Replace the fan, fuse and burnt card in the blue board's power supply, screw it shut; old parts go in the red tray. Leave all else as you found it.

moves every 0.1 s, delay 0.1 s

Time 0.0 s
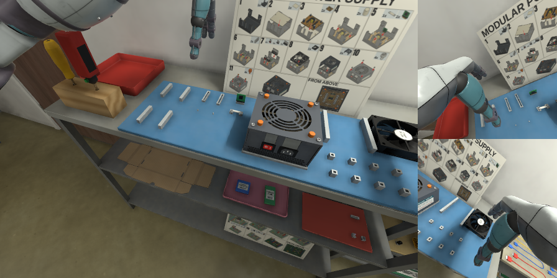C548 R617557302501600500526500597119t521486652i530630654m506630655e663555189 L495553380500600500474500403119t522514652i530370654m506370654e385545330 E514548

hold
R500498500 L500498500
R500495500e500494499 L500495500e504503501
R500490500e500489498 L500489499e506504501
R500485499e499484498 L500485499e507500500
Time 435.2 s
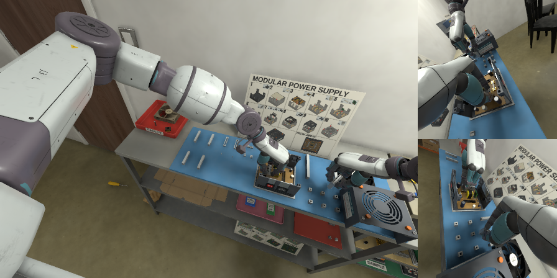C548 R613650327500600500449500586000t522545653i524574655m509556578e663578200 L557657341504600494403505525000t522455653i524427655m509444578e433548354 E514548

Lt500501500i500499500
hold
Lt500501500i500499500
hold
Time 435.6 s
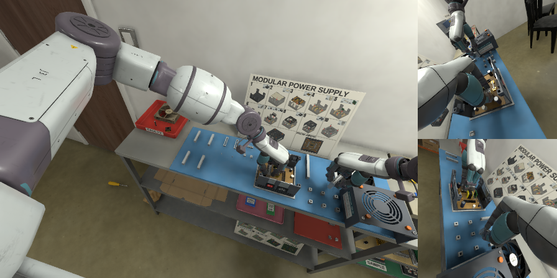C548 R613650327500600500449500586000t522545653i524574655m509556578e663578200 L557658341504600494403505525002t521457653i524425655m509444578e432548354 E514548

Lt500504500i499496500
Li499496499
Lm500500502
Lt500502500i500500499m500501506
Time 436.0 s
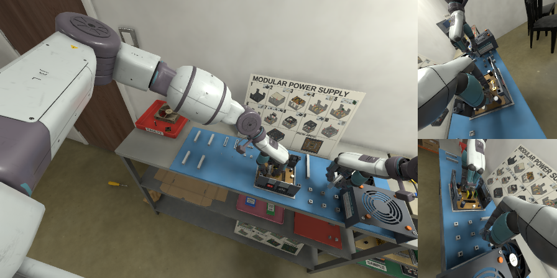C548 R613650327500600500449500586000t522545653i524574655m509556578e663578200 L557658341504600494403505525008t521461653i523421654m509444579e432548354 E514548

L500495501501500499500i500501501m500501505
L501485502504499499500i500501501
L502481504505499499500t500496500m500500510
L504487506t500495500i500504500
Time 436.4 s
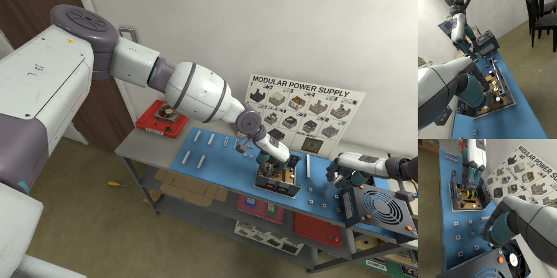C548 R613650327500600500449500586000t522545653i524574655m509556578e663578200 L557654342505600497403506524008t521462653i523422655m509445584e432545354 E514548

L504498507501500501500t500495500i501506500
L504501509500501502500t500495500i501506500
L505500507t500499500i500502500
L502504503t501494498i501507498m500500499
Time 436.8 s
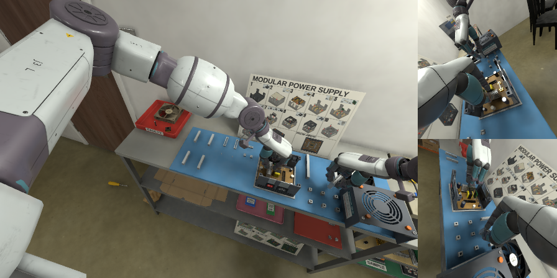C548 R613650327500600500449500586000t522545653i524574655m509556578e663578200 L559652345504600499403504525000t521456653i524427655m509445593e434543354 E514548

L501506500t500499500i500502500m500501500e505499500
L500506499501500500500t500498499i500503499e504499500
L500505500t500494498i501506498m500500497e503500500
L499506500t501489497i502511496m500501496
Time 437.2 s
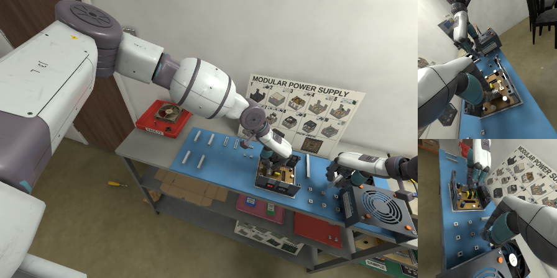C548 R613650328500600500449500586000t522545653i524574655m509556578e663578200 L559655346504600499403504525000t522452652i525432654m509446592e435544354 E514548

L500506501t501493498i501507498m500500496
L500509500t501493498i501507498m500500496
L499509500i501506498m500500496
L499509500t501495499i501504499m500500496
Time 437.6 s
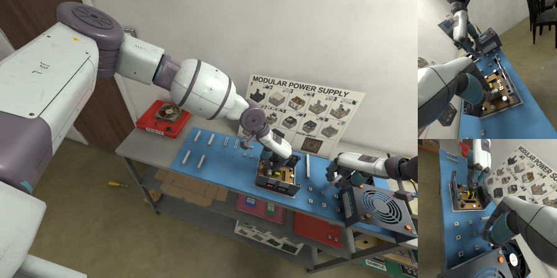C548 R614650328500600500449500586000t522545653i524574655m509556578e663578201 L560655346504600499403504525000t522451652i525435653m509446586e436545355 E514548

Lt500495499m500500496
Lt500496499i500502499m500500496
Lm500500496
Lt500497499i500501500m500499497
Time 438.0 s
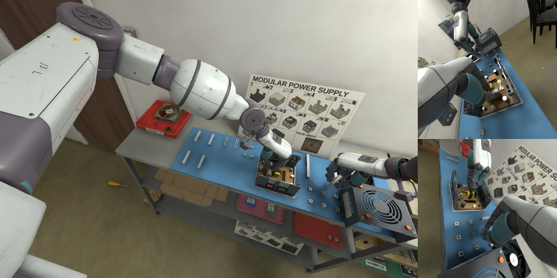C548 R614650328500600500449500586000t522545653i524574655m509556578e663578201 L560655346504600499403504525000t522451652i525435653m509446581e436545355 E514548

hold
L499504500t500498500i500501500m500499501
L498495500t500502501i500496501m500500502
L492483501t500506501i499492501m500501509e489488498
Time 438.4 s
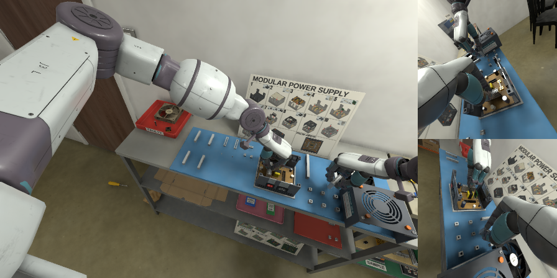C548 R613650327500600500449500586000t522545653i524574655m509556578e663578200 L559654346504600499403504525000t522451652i525434654m509445580e436544354 E514548

L483470504t500507501i499492501m500501506e477481496
R497498500501498500500 L471466509m500500508e464483493
R492500499501494500500 L460473512m500500506e454492491
R487499500501489501500 L453479518m500501504e449499489
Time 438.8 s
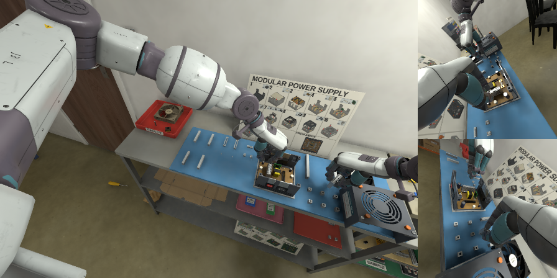C548 R612650328500600501446499584000t522545653i524574655m509556578e662579201 L549643350504600500403504525001t522458653i524425655m509446591e422538353 E514548

R484498502501484501500 L451484521m500500502e448503487
R482498503501482501500t501508498i501492498 L452488521e452505486
R482498502501481501500t501510497i501490497 L457489519e459504486
R482498501500481502500t501508498i501492498 L464491516e468504487
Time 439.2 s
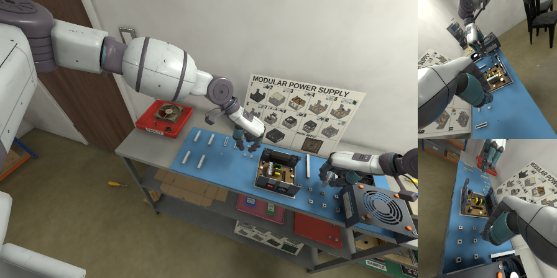C548 R605649328498600503428497569000t522545653i524574655m509556578e661583205 L530636357504600500403504525002t522458653i524425655m509446593e402538346 E514548

R482498501500482502500 L473494512e477503490
R479498502501483501500t501509497i502490497 L484496508
R476500504501484501500t501511497i502489496
R470499508500488501500t501506498i501494498e492516525 L499500501
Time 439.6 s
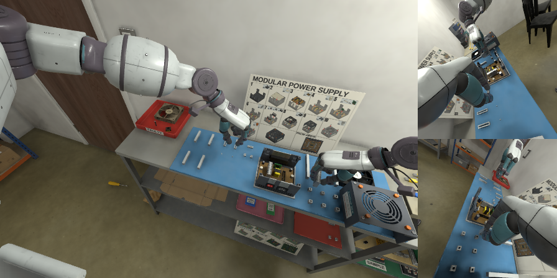C548 R597648329496600504413495549000t522545653i524574655m509556578e659590212 L522634361504600499403504525002t522458653i524425655m509446593e395540344 E514548

R462500512499492501500t501507498i501493498e490518528
R458502513
R458503513500499500500t501508498
R468506510t501509497i501491497
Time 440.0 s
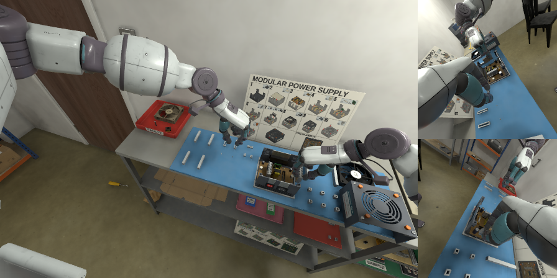C548 R581649335495600502410494543000t522545653i524575655m509556578e654598224 L522635361503600499403504525002t522458653i524425655m509446593e395539344 E514548

R482510506t501510497i501489497 L500500500
R494511501t502512496i502488496
R499507500t501508498i501492498
hold
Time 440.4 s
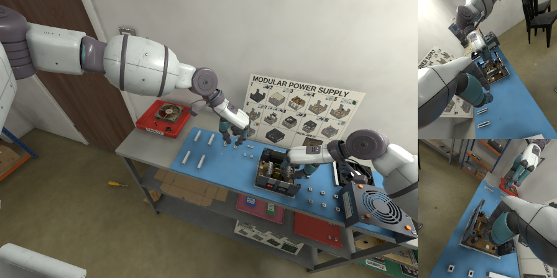C548 R576652336495600503410494543000t522545653i524574655m509556578e652601227 L522635361503600499403504525002t522458653i524425655m509446593e395539344 E514548

hold
Rt501507498
hold
R500500499501500500500i501493498
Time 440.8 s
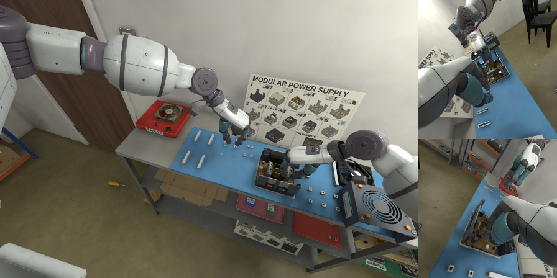C548 R576652336495600503410494543000t522545653i524574655m509556578e652601227 L522635361504600499403504525002t522458653i524425655m509446593e395539344 E514548

R500502499504500499500
R499505498508500498500
R498506497510500497500
R497505497510500496500
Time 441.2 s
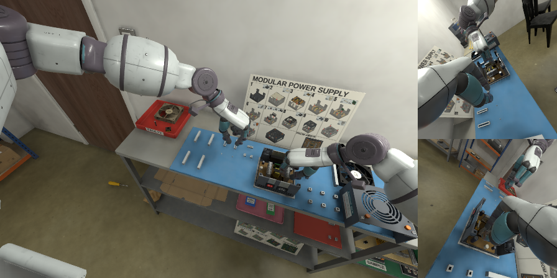C548 R575654336497599512410493542000t522545653i524575655m509556578e653601223 L522635361504600499403504525002t522458653i524425655m509446593e395540344 E514548

R499505499507500497500
R499505499
R500503500
hold
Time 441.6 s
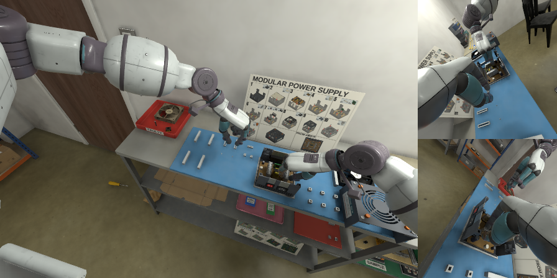C548 R575655336500598518409493542000t522545653i524575655m509556578e653601221 L522635361504600499403504525002t522458653i524425655m509446593e395540344 E514548

R499502501t501508497i501492497
R498502501t501510497i502490497
R497502501t501512496i502488496m500500501
Ri502487496
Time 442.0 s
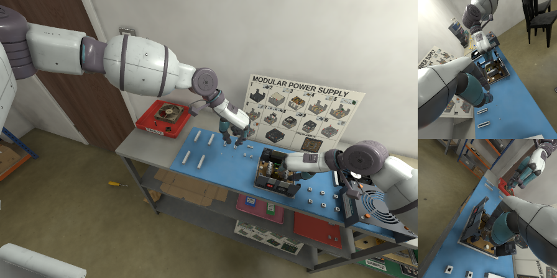C548 R575656337500598518409493542000t522545653i524574655m509556578e653601221 L522635361503600499403504525002t522458653i524425655m509446593e395540344 E514548

R498500501t501509498i501491497
R498500500
R499501500t502509498
R501502499
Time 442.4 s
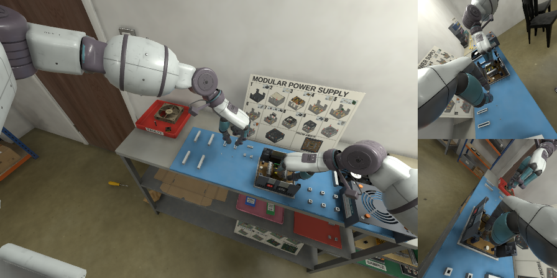C548 R574656337500598518409493542000t521545653i524574654m509556579e653602221 L522635361504600499403504525002t522458653i524425655m509446593e395539344 E514548

R502502498t502511497i501489497
R502501498t502509497i501491497m500500499
Rt502508498i501492498
hold
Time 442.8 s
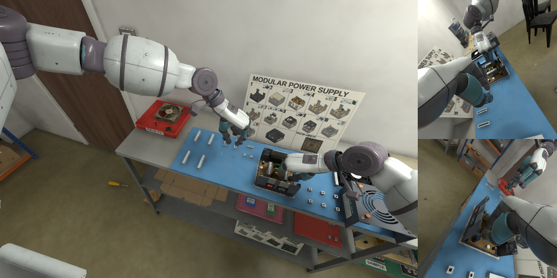C548 R575656336500598518409493542000t522545653i524575655m509556578e653602220 L522635361504600499403504525002t522458653i524425655m509446593e395540344 E514548

hold
R500501499500502501500
R499501498500503501500t502507498
R499500497500504500500m500500501
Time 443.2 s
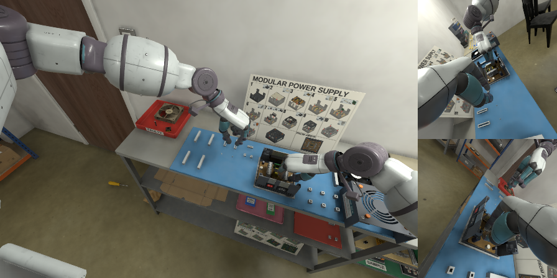C548 R575657336500598518410492544000t521545653i524575655m509556578e653601219 L522635361504600499403504525002t522458653i524425655m509446593e395540344 E514548

R499500497499504500500t502509497i501490497
R501501501494503502500t503511497i502489496
R502501505489502504500t502506498i501493498
R503501507487502505500t502507498i501492498
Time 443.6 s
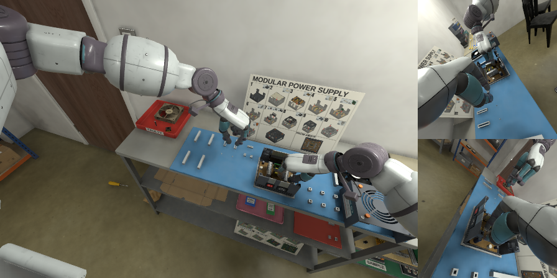C548 R575657336499599513412493548000t521545653i524574655m509556579e653602220 L522635361504600499403504525002t522458653i524425655m509446593e395540344 E514548

R503501507487502505500t503510497i502490497
R502501505491497504500t503512496i502487496
R501501503496491502500t503514495i502486495
R500501503498488500500t503516495i502484495
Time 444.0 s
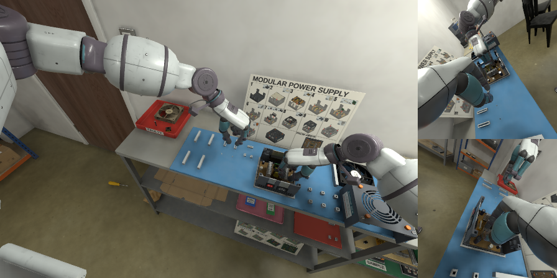C548 R575657337492600498411494545000t522546653i524574655m509556579e651604228 L522635361503600499403504525002t522458653i524425655m509446593e395539344 E514548

R500502503499489500500t503518494i503481493
R501502502500497500500t502519493
R501503501501504499500
R501502500501505499500
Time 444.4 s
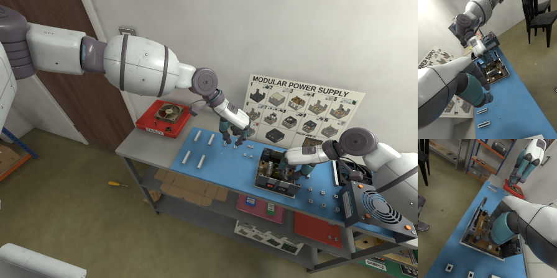C548 R575657337492600497408494538000t523546653i524574654m509556579e650605231 L522635361504600499403504525002t522458653i524425655m509446593e395539344 E514548

hold
hold
Ri503480493
R501502501500501500500
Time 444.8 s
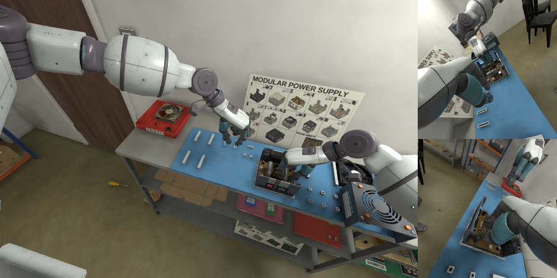C548 R575657337493600497409494541000t523546653i524574654m509556579e650605230 L522635361504600499403504525002t522458653i524425655m509446593e395540344 E514548

R501502501500505500500
R501501500500510500500
R501500499501513500500e507493488
R501499500501511500500
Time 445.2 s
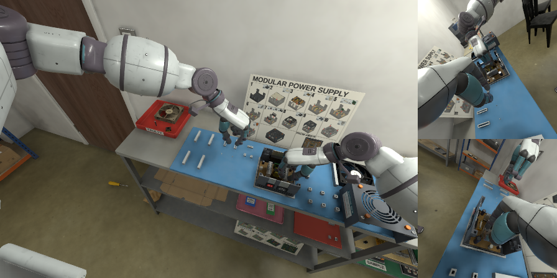C548 R575657337492600498414494551000t521546653i524574654m509556579e651603227 L522634361504600499403504525002t522458653i524425655m509446593e395539344 E514548

R501499501500502500500
R501500501500492500500
R500501502499487500500
R500501502499485500500
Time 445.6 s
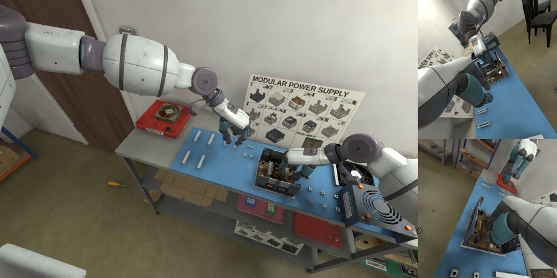C548 R575656337492600498411494546000t521546653i524574654m509556579e651603228 L522634361504600499403504525002t522458653i524425655m509446593e395539344 E514548

R499500502499485500500t504516495i503483494
R499501501499487500500t503514496i503485495
R499501500500495500500t502517495i503483494
R500501500500504500500t500511497i501489496m500500499
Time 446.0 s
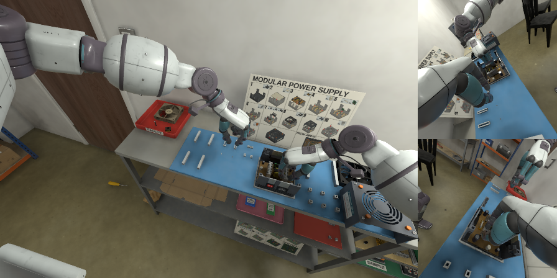C548 R575656337493600496405494531000t524545653i524574655m509556579e649604233 L522634361503600499403504525002t522458653i524425655m509446593e395539344 E514548

R501502499501509499500t499509497i501491497
R500502499501509500500t500510497i502489497
R500502499501506500500t501512496i502487496
Rt501515495i502484495
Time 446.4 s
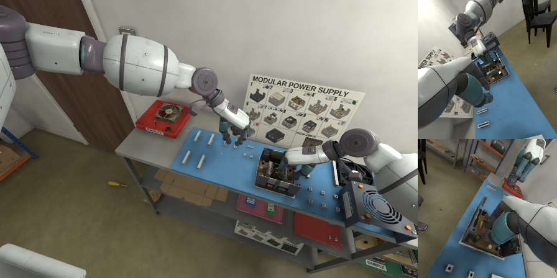C548 R575657337493600498409494541000t522545653i524574655m509556578e650604230 L522634361504600499403504525002t522458653i524425655m509446593e395539344 E514548

Rt502516495i503483494m500500501
Rt502518494i503481493
hold
hold
R500500500
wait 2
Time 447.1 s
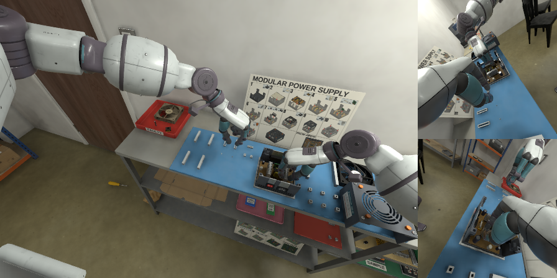C548 R575656337493600498409494541000t522546653i524574654m509556579e650604229 L522634361504600499403504525002t522458653i524425655m509446593e395539344 E514548

hold
Rt501511497i502489497
Rt500502500i500498500
Rt500499500i500501500
hold
Rt500499499i500500499
Ri500501500
Rt500497500i499503500
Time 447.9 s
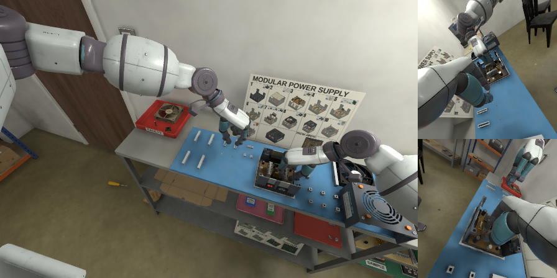C548 R575657337493600498409494541002t522543653i524576655m509556579e650604229 L522634361504600499403504525002t522458653i524425655m509446593e395539344 E514548

hold
Rt500497500m500500501
Rt500497500m500498505
R500497501501500500500t500497500
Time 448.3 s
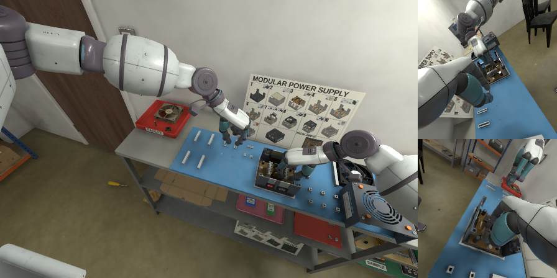C548 R575657337493600498409494541006t522540653i523579655m509555580e650604229 L522634361504600499403504525002t522458653i524425655m509446593e395539344 E514548

R501488502503501499500m500498504
R502483504505502498500t499502500i500498500m499500510
R502487507503501498500t500504500i501496500
R501496508
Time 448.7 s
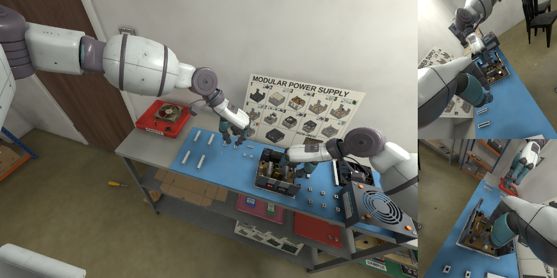C548 R576652339495600503410494542005t521540653i524577655m508553591e651602229 L522634361504600499403504525002t522458653i524425655m509446593e395539344 E514548

R501500509499499498500t500504500i500496500m500501502
R501501509t500503500i500496500
R500503505t499503500i500496500
R500506501t500501500i500498500
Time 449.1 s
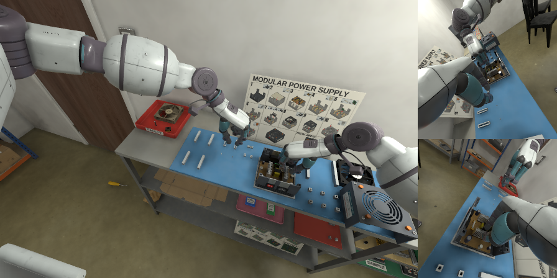C548 R576652342497600502409496542000t522544653i524573655m508554593e650602232 L522634361503600499403504525002t522458653i524425655m509446593e395539343 E514548

R500506499t500507498i501493498m500500498
R500505500t500501500i500498500m500501500
R500505500t500503499i500497499
R500507500t501504499i501496499m500500498
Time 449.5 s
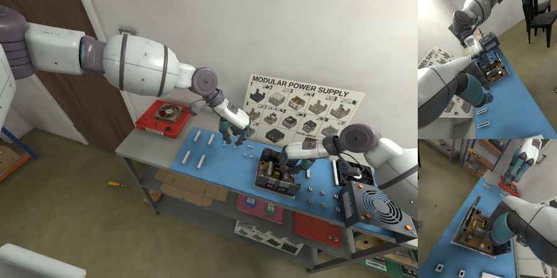C548 R576654342497600502409496542000t521547652i525569654m508555592e650604232 L522634361504600499403504525002t522458653i524425655m509446593e395539344 E514548

R500508500t501505499i501495499m500499496
R500509500t501506498i501494498
Ri501493498m500500496
Rt501508498i501493498m500500496
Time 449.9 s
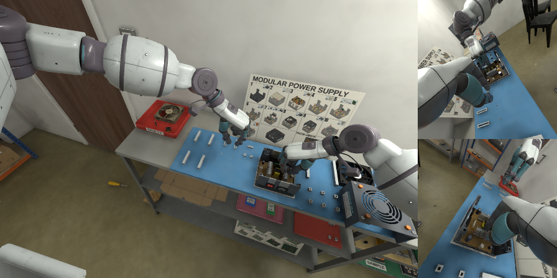C548 R576654342497600502409496542000t521548652i525567654m508554588e650604233 L522634361504600499403504525002t522458653i524425655m509446593e395540344 E514548

Rm500500496
Rm500500496
Rt501506498i501495498m500500496
Rt501505499i501496499m500500496
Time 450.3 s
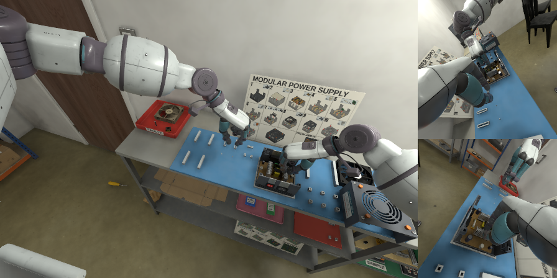C548 R576654342497600502409496542000t521548652i525567654m508554583e650604233 L522634361504600499403504525002t522458653i524425655m509446593e395540344 E514548

R501505500i501497499m500500498
R501496499t500501500i500500499m500500503
R505485498t500496500i499505500m500500505
R514473494t500493501i499507501m500500511
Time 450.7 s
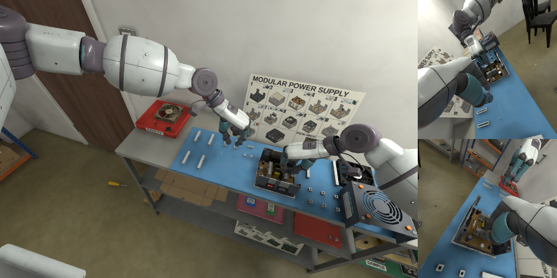C548 R577652341497600502409496542000t521548652i525568654m508554584e650603231 L522634360503600499403504525002t522458653i524425655m509446593e395539343 E514548

R526469492
R537478492500499500500
R546488497
R552497501499499499500m500500501
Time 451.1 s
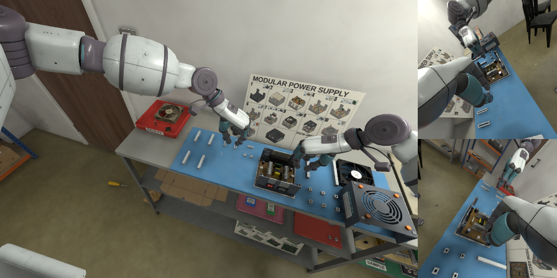C548 R591642339497600502409496541002t521542653i524574655m508554592e655595226 L522634361504600499403504525002t522458653i524425655m509446593e395539344 E514548

R554501504499499499500e507486492
R555503503499498499500
R555502503499499499500
R554503502499499499500
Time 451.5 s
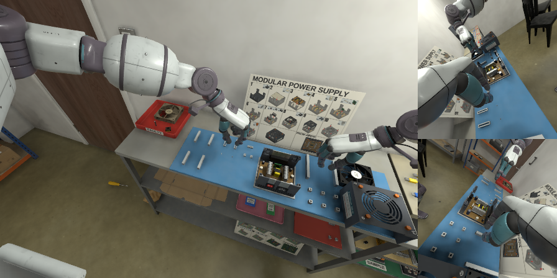C548 R613642340497600502408497539002t521542653i524574655m508554593e658591223 L522634361504600499403504525002t522458653i524425655m509446593e395539344 E514548

R555502503499499498500
R555502504
R553502504499499498500
R548502503e501495507
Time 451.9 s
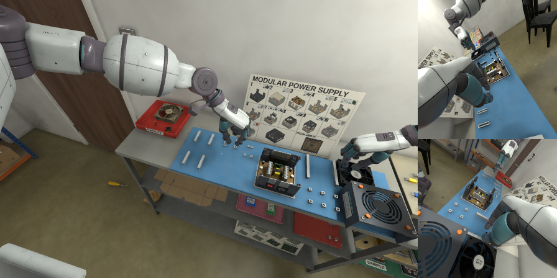C548 R635643341498600501408498538002t521542653i524574655m508554593e658589224 L522634361504600499403504525002t522458653i524425655m509446593e395539344 E514548

R540502503e501495507
R530501502500499498500
R520501501
hold
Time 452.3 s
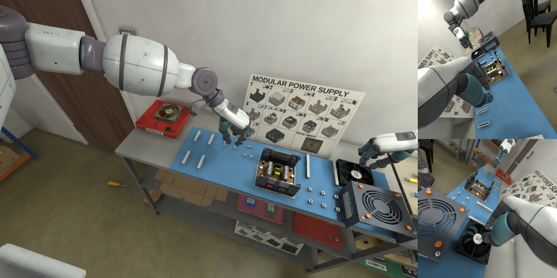C548 R648643341499600501407499537002t521542653i524574655m508554593e658588226 L522634361503600499403504525002t522458653i524425655m509446593e395539344 E514548

hold
hold
R500500500
Rt500499500i499503500
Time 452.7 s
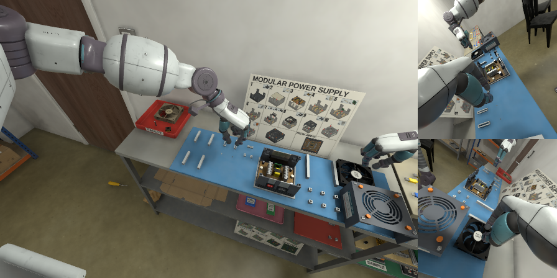C548 R649643341500600501407500537002t521542653i524574655m508554593e658588226 L522634361504600499403504525002t522458653i524425655m509446593e395539344 E514548

Rt499483503i498522501m499504510
Rt499456501i500552495m498525535
Rt499432488i501570482m497571545
Rt501435477i503556479m498593526
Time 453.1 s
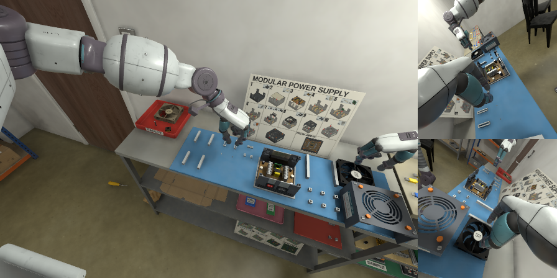C548 R649643341500600501407500537083t521499655i523625651m506581631e658588226 L522634361504600499403504525002t522458653i524425655m509446593e395539344 E514548

Ri504529484m500573503
Rt500481485i506515489
Rt501491492m500515494
Rt501497496
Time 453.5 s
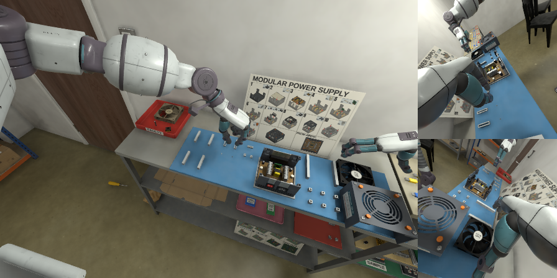C548 R649643341500600501407500537119t521457632i529658631m506655634e658588226 L522634361504600499403504525002t522458653i524425655m509446593e395539344 E514548

Rt500499498
hold
R500503500t500507507i500497503m500497503
R499507500502500500500t500511511i500493507m500493507
R499511500504500500500t500511510i500490509m500490509
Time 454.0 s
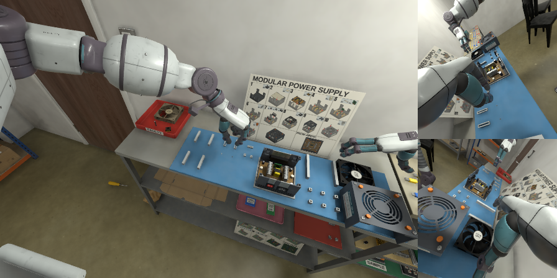C548 R649644341500600501407500537119t521459634i530658632m506658634e658588226 L522634361504600499403504525002t522458653i524425655m509446593e395539344 E514548

R499513499505500500500t500510506i500489509m500489509
R499514499505500500500t500509505i500489509m500489509
R498515499505500500500i500490508
R498516500506500500500i500496504m500495504
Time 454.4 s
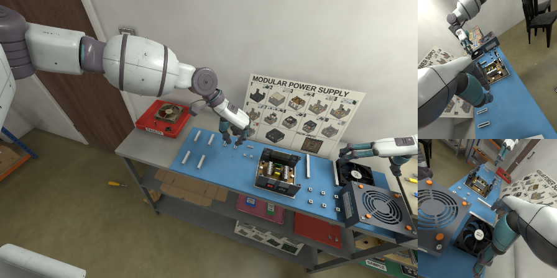C548 R649649341500600507407498537119t521472644i530645644m506645645e658590222 L522634361504600499403504525002t522458653i524425655m509446593e395539344 E514548

R498516500506500500500t500502501i500496502m500496502
R499516500505500500500t500498500m500499500
R499514500t500496497i500494502m500497501
R499513500t500497498i500500501m500499501
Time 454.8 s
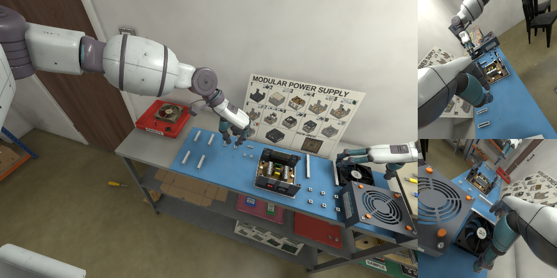C548 R648656341501599514407495537119t521474646i530639647m506641648e657592219 L522634361504600499403504525002t522458653i524425655m509446593e395539344 E514548

R499512500501500500500t500502501i500501500
R500512500t500504502i500501500
R500510499t500510504i500495502m500497501
R500508500t500501501i500501500m500501500
